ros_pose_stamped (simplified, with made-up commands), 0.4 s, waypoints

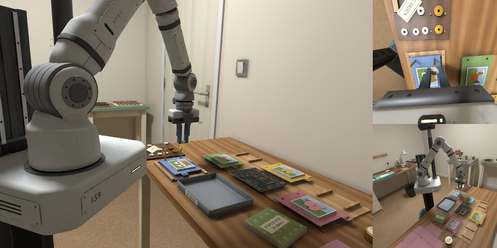R 182 446 99, -1 1 -100, 67 74 0, 19. Base. Camera 477 -403 363, -31 93 -22, 94 32 4
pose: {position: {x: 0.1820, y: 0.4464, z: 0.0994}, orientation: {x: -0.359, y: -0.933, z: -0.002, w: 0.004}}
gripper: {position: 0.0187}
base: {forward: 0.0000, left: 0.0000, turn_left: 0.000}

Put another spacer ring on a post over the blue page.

pose: {position: {x: 0.1832, y: 0.4452, z: 0.0961}, orientation: {x: -0.357, y: -0.934, z: -0.001, w: 0.003}}
gripper: {position: 0.0109}
